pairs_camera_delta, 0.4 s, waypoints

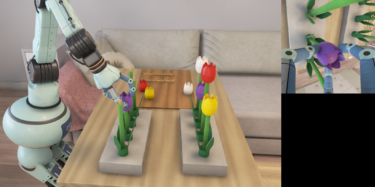R -58 22 956, 51 71 48, 77 -13 -62, 43, tips 0 -28 145, 26 16 145, -25 16 146. Base. Camera 665, -1 -89 -45

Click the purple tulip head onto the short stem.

position x=+1 y=+1 z=+1 rotation rx=+0.0 ry=-0.2 rz=+0.2 grip=-9 thumb thumb_x=+0 thumb_y=-1 thumb_z=+0 index index_x=+1 index_y=+0 index_z=+0 middle middle_x=+0 middle_y=+1 middle_z=+0 | base forward=+0 left=+0 turn_left=+0.0
